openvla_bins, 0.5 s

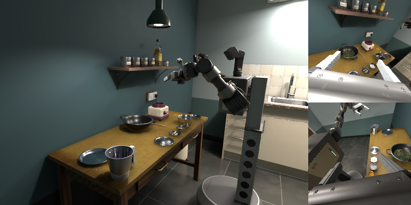R 383 -287 1709, -22 66 -72, -97 -6 25, 110. L 126 -142 1179, -32 13 94, 94 -2 33, 110. Camera 612, 2 -97 -22

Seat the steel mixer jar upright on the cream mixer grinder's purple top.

129 94 120 128 128 128 255 129 94 120 128 128 128 255
